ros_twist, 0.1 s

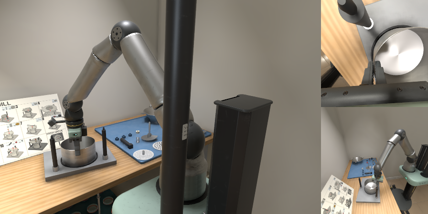R 516 155 95, 0 0 -100, 92 -38 0, 4. Base. Camera -353 437 567, 72 -63 -29, -65 -76 2

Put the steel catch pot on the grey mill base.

twist: {linear: {x: -0.001, y: 0.000, z: -0.005}, angular: {x: 0.01, y: 0.04, z: 0.00}}
gripper: {position: 0.024}
cmd_vel: {linear: {x: 0.000, y: 0.000}, angular: {z: 0.00}}
